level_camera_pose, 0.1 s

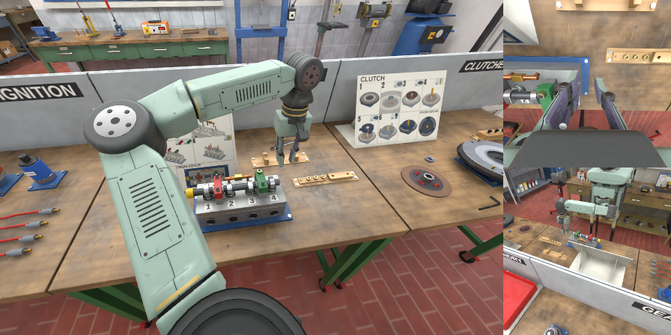R 105 387 444, -1 100 -1, 99 1 17, 25. Base. Head -10 44. Camera 544, 0 69 72, 100 0 0
R526597361499600499599501517025 B500500500 E500500

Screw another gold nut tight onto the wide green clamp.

R536603365500600499578501562025 E501500
